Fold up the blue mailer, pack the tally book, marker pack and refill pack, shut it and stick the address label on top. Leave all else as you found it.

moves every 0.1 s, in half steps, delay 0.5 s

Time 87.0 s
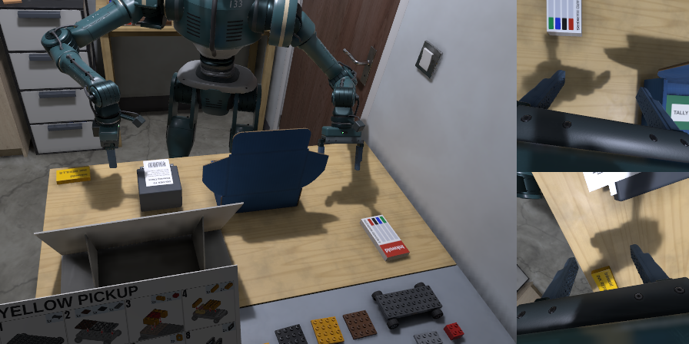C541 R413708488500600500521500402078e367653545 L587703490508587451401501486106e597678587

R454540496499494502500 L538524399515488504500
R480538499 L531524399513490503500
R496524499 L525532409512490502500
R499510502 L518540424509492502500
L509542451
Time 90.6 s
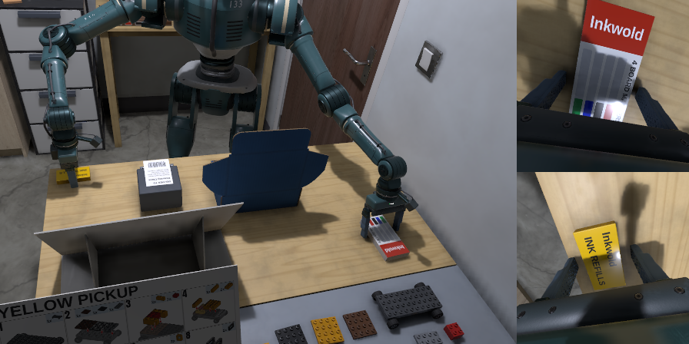C541 R383730486500600500533500406074e361655555 L618731454509597476406500467099e579668533

hold
R500496500 L500496500
R500476500 L500472500
R501452498 L499444502
R506428502498502499500 L496416512498506499500
R515414507498506499500 L489408527497512497500
R536416519496510499500 L477424554494522498500
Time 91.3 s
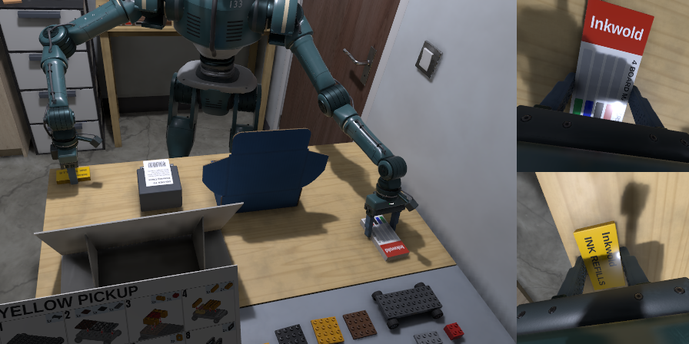C541 R383730486500600500533500405048e361655555 L618731454509597476406500467076e579668533

R556430530493514499500 L467450576493530496500
R569450538491520498500e486482517 L464472589491534492500
R577464542491522498500e491488511 L462482591489536491500e512548608
R583472544490522497500 L460486591488536490500
R583472544490522497500 L460488591486534489500
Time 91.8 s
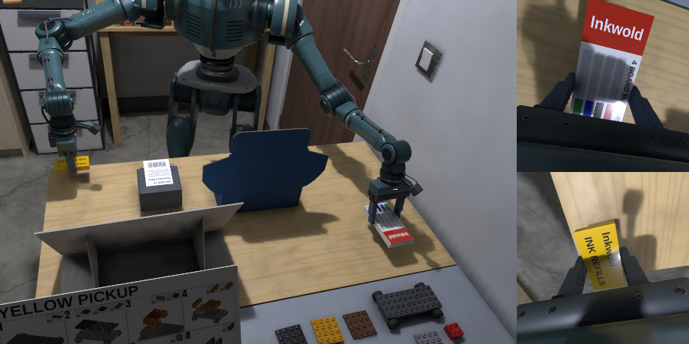C541 R385717487500600499531499405048e358650557 L617716456509596474404501470076e582671539

R577472542490522497500 L460488591484534487500
R569476538491520498500 L460488591483534486500
R556480530493516499500 L460488591484532485500
R542486521496512499500 L460488591484530485500
R522492511 L456488583485530483500
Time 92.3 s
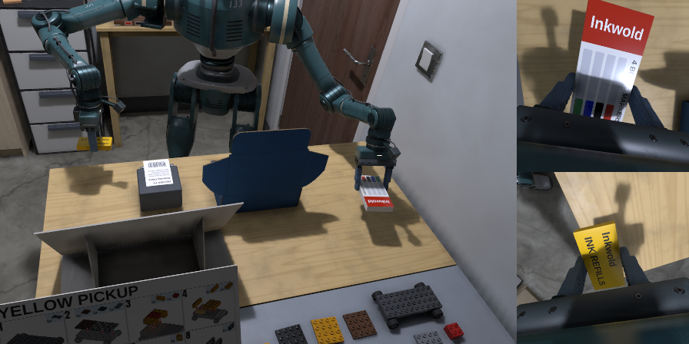C541 R402704497500600491515491402048e355647561 L607707478507593463400506499076e587684566

L449490572487532484500e455500600
L437492549490532487500e462498575
L424496526490534490500e471496551
R500500500 L409500501494536492500e488498521
L400500483495536493500e501504493
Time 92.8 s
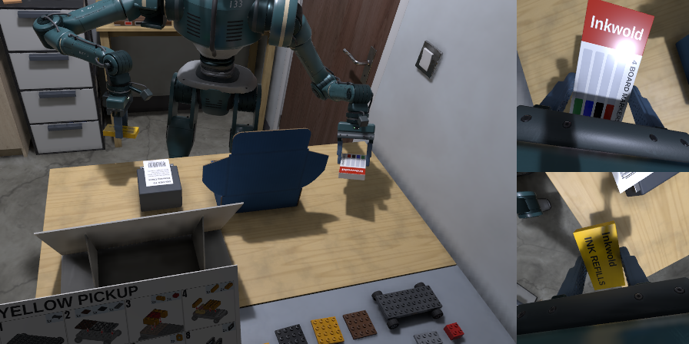C541 R419698506500599483498483401048e357648558 L597704502506585448406522525076e583689597

L396498472498532496500e511508468
L396494469501530498500e512512450
L396490469502524501500
L396488467502518504500
L398490466503510505500
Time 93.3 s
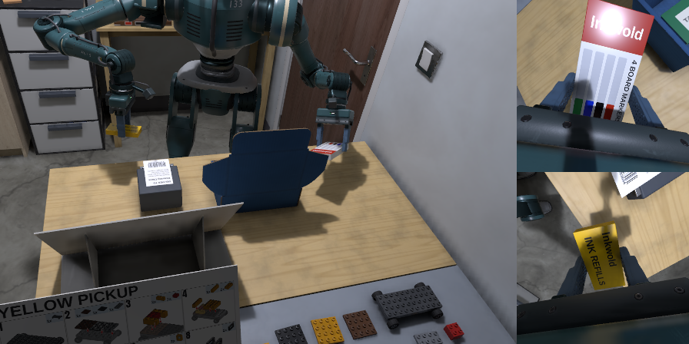C541 R420697506500599483498483401048e358649557 L579702513498579439420535548076e574689614

L400490465505506507500
L404490466506504505500e462528410
L413492468507504504500e455524409
L428494475516504503500e460514410
L448498481520504501500e467504417
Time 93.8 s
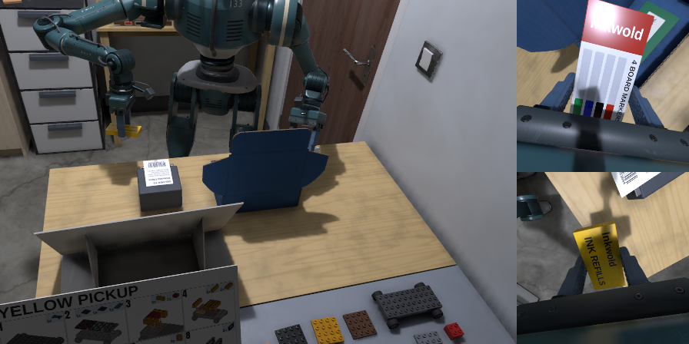C541 R420697506500599483498483401048e358649557 L552700505485580441434536566076e576692601

L472498490516504500500
hold
hold
hold
L501508493508512499500
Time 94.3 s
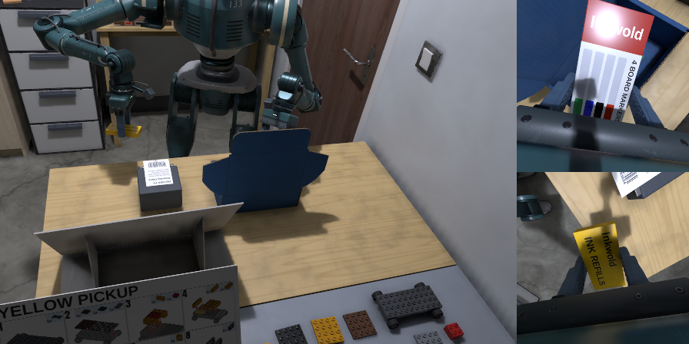C541 R420697506500599483498483401048e358649557 L528698497480583449436529571076e568698577

L501516486517522495500e522482461
L505520481521526496500e536470449
L507520482521526496500e542464449
L507518482521528496500e538462451
L505518484521528496500e532460451
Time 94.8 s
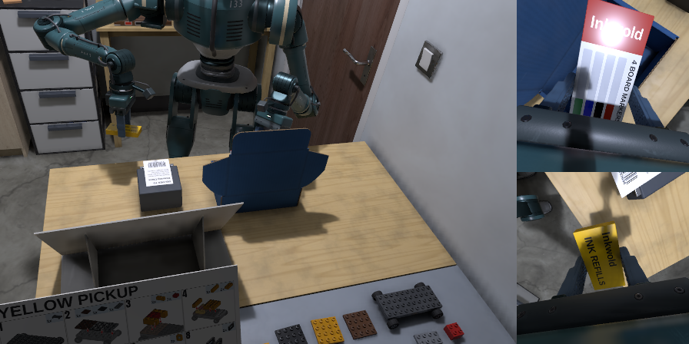C541 R420697506500599483498483401048e358649557 L525698495479587455437524574076e565698570

L505518484521526496500e526460452
L505520484519524495500e524462455
L503534490e522474479
L503554497503506500500
L502574501
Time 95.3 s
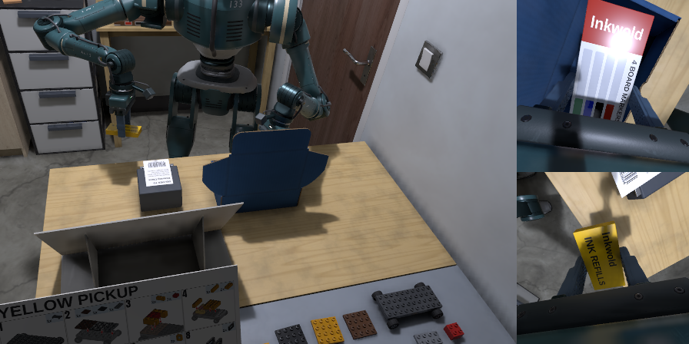C541 R420697506500599483498483401048e358649557 L526703491475594476457511590076e573691559

L502580501500500500500
L500568500
L500550500
L500524500
hold
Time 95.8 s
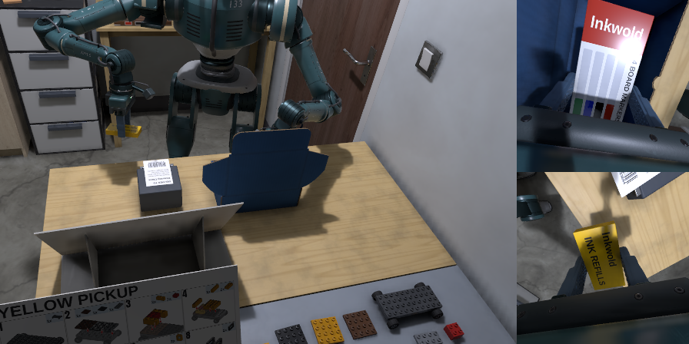C541 R420697506500599483498483401048e358649557 L526712488475597493473500596076e579684552

L499502502
hold
L500502500500500500524
hold
L500500500
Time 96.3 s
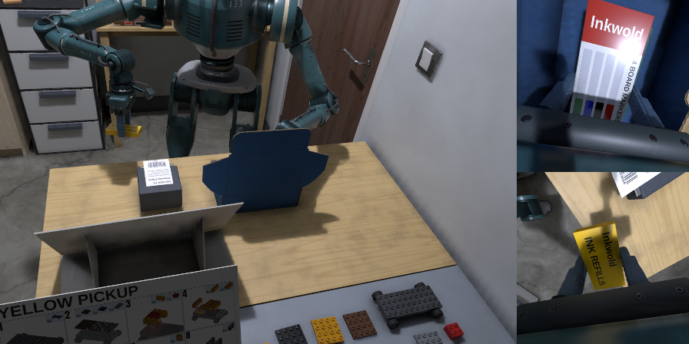C541 R420697506500599483498483401048e358649557 L526727488475597493473500596076e578687556

hold
hold
hold
hold
L500498500
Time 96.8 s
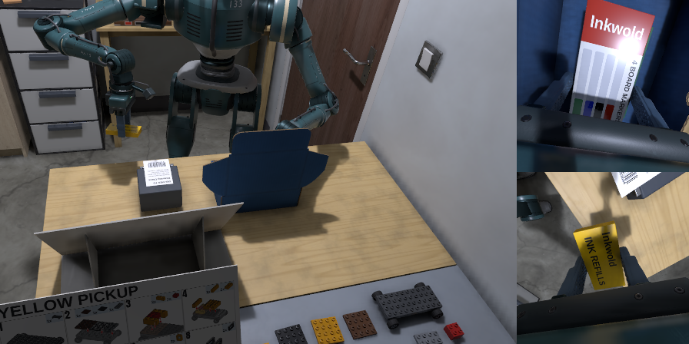C541 R420697506500599483498483401048e358649557 L526727488475597492473500596089e578687556

L500492500
L500466500494498501500
L500440500489496501500
L500434503486494501500
L502442504483490502500
L503448505480488502500
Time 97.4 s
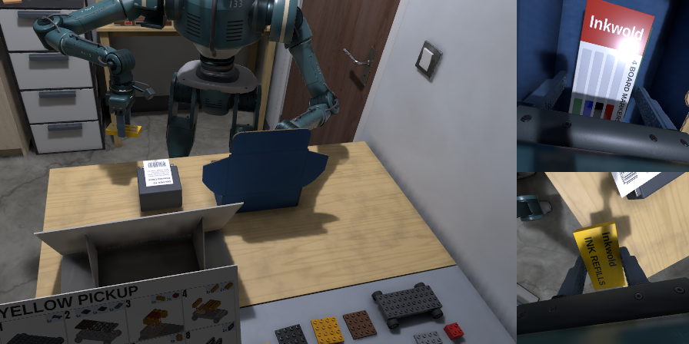C541 R420697506500599483498483401048e358649557 L526727488475597493473500596100e578687556

L503450505480488502500
L505462507483486502500
L506474508485484503500e507508529
L508480509485482503500
L508480509485482503500
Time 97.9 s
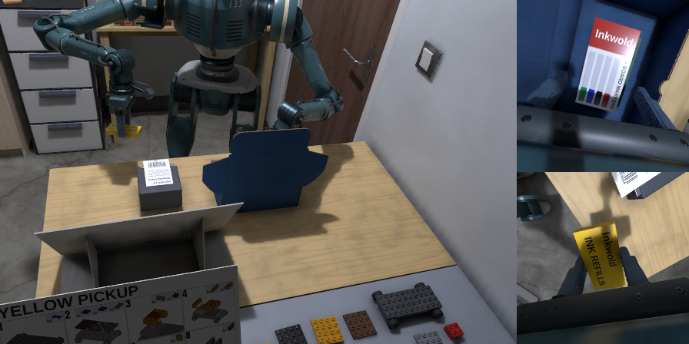C541 R420697506500599483498483401048e358649557 L527713489475595480467511594100e581685557

L510480513492478501500
L513482516500474500500
L515484517506472499500
L515488517507474498500
L508492512505484497500
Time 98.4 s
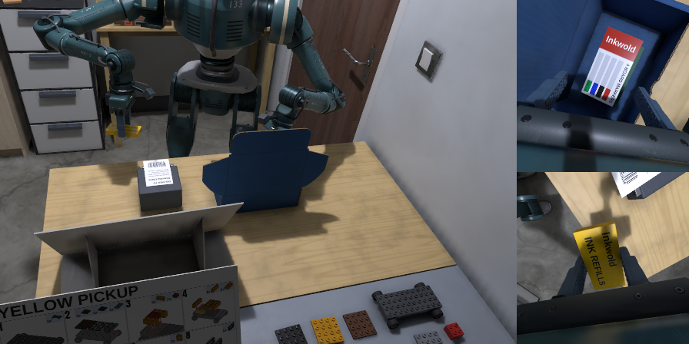C541 R420697506500599483498483401048e358649557 L528704491477590462454524585100e584686564

hold
L500500500
hold
B500500501
B500500510
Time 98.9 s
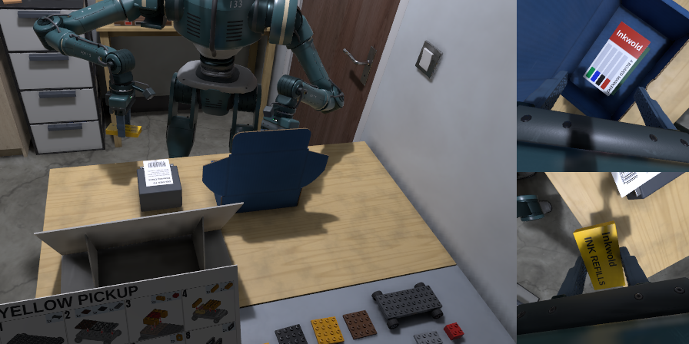C541 R420697506500599483498483401048e358649557 L532700495487590459436524573100e584687566

B501501526
B502502544
B502503558
B502503564
B503503564
B503503555
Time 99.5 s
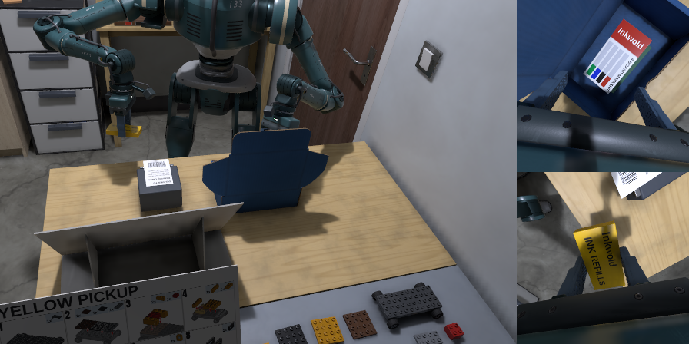C541 R420697505500599483499483401048e358649556 L533700496488590459435524572100e584687567

B502502542
R500500500498500499500 B500501524
hold
hold
hold
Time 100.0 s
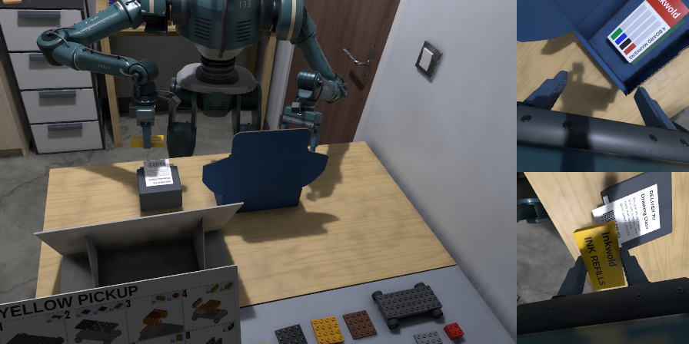C541 R442697494503599484518483403048e371649532 L554700507496590458422524558100e590687586

R500500500
hold
hold
R518502500 L507498498493496502500
R538504498502500501500 L513496493486492504500
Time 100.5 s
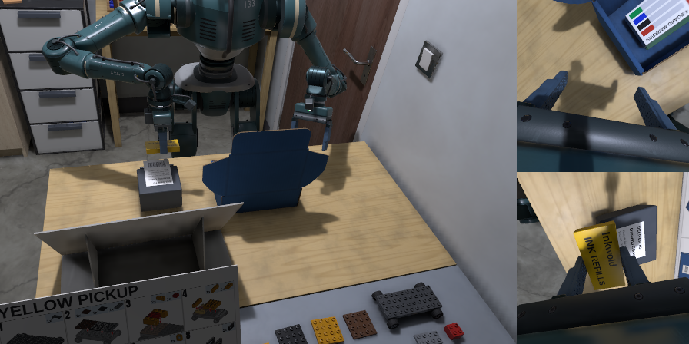C541 R451697491505598483526482405048e377649523 L562700513500590457418524551100e591687595

R548506498503500503500 L518496494482488506500
R552506496504500501500 L519496492482488506500
R573508495504500501500 L523494491478486508500
R598510494506500502500 L530492486473482511500
R613512494506500502500 L534492487473480514500
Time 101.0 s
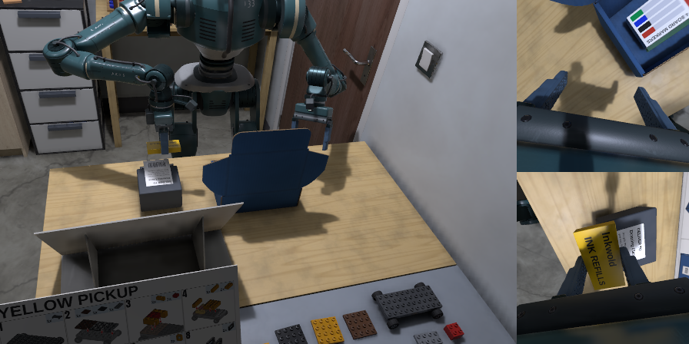C541 R453698491505598483526483405048e378649522 L563700512499589455416524549100e591687596

R613514494506498502500 L536492488473480514500
R610514494507498501500 L534490487471478513500
R610512494507500501500 L536490488471478513500
R613512494506500502500 L536490488471478513500
R610512494506500502500 L537490489471480513500
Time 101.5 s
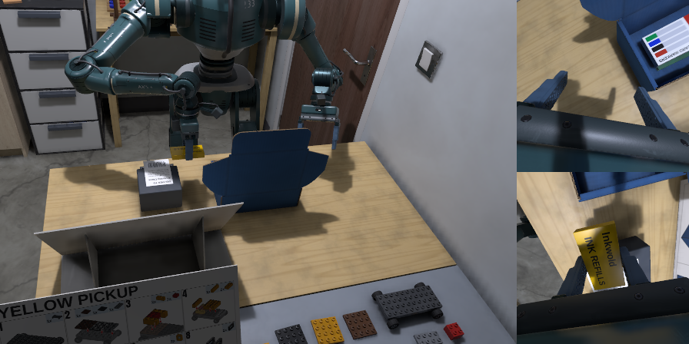C541 R473700490503599489526488404048e395655512 L569698509500578438409525532100e590688606

R605512495507500501500 L537490489470480512500
R596510493506500499500 L537490489470478512500
R576508495503500500500 L534490489470478514500
R555510496503500500500 L534490489470478514500
R530524498 L536488491470480512500
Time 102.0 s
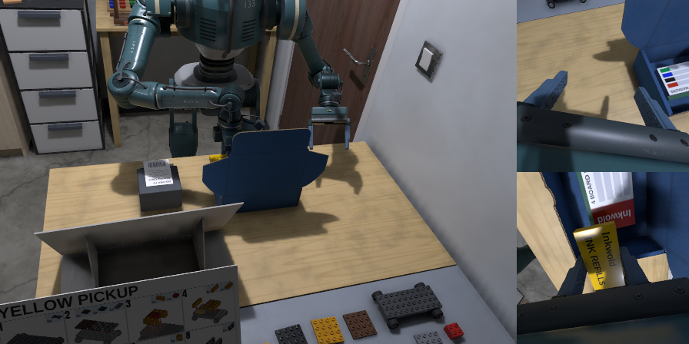C541 R502704488501600495527495404048e425659504 L578695506505561421402518508100e582691618

R510540498 L532488492474482510500
R500556500 L519494495484488507500
R499560502e501518508
R499552502
R500538500
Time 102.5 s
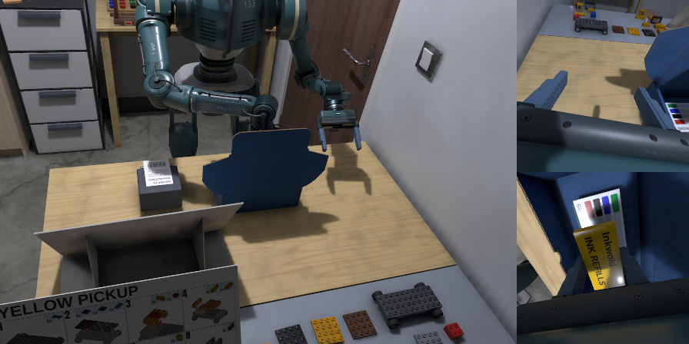C541 R522706487500600500527500404048e449657506 L588693503516539409401506485100e570696623

R500520500
hold
hold
R500500500500500500522
hold
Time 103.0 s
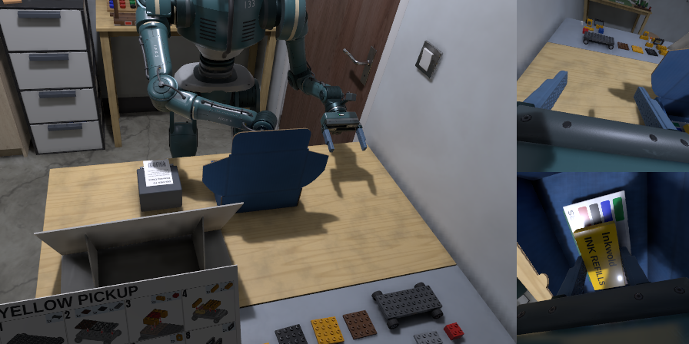C541 R523720487500600500527500404048e451662508 L592692503521531407402500478100e564698623

hold
hold
hold
hold
R500494500
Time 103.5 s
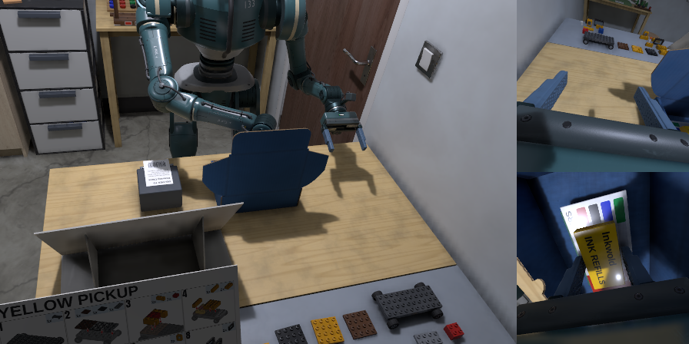C541 R523721487500600500527500404059e451663509 L592692503521531407402500478100e564698623

R500468500
R500438500
R499414502
R496400502497500500500
R492394504493500499500
R487394507491500498500
R480396512487500497500e472444474
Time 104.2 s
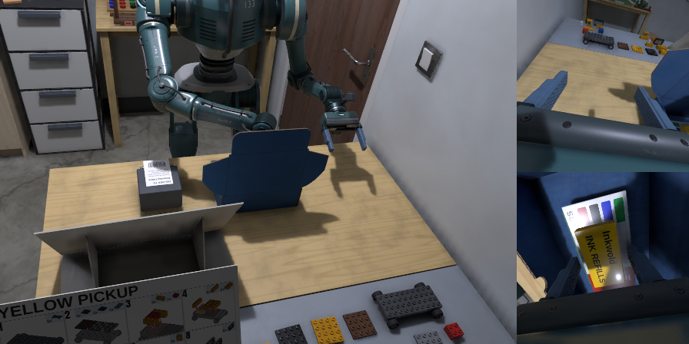C541 R523719487500600500527500404070e451662508 L592692503521531407402500478100e564698623

R474398513483500496500e463420470
R473400514481500495500e460410473
R475398508479500494500e462404480
R486400489475500493500e476416488
R496406463471500492500e487432494
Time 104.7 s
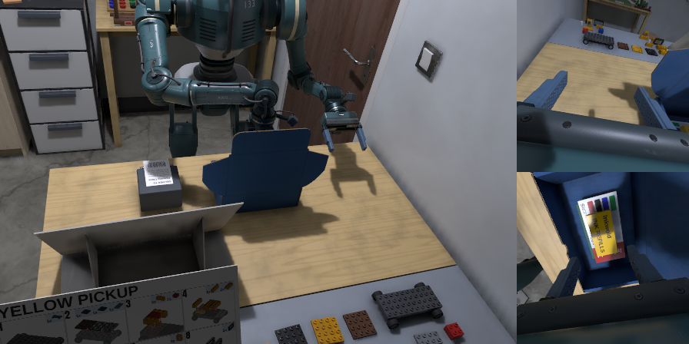C541 R521693488501600496527495404070e448653503 L592692503521531407402500478100e564698623

R511418436468500492500
R520436418466500491500
R524480414472500493500
R523522418481500495500
R519554433490500497500
